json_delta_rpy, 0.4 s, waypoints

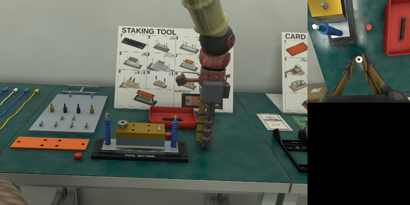R 667 -306 827, 1 0 -100, 99 17 1, 24. Camera -103 -321 1246, 90 20 -39, 23 -97 4

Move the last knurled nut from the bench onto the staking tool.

{"arm": {"position": {"x": -12.6, "y": 21.3, "z": 86.6}, "rotation": {"roll": 0.2, "pitch": -0.3, "yaw": 17.6}, "grip": 0.12}}
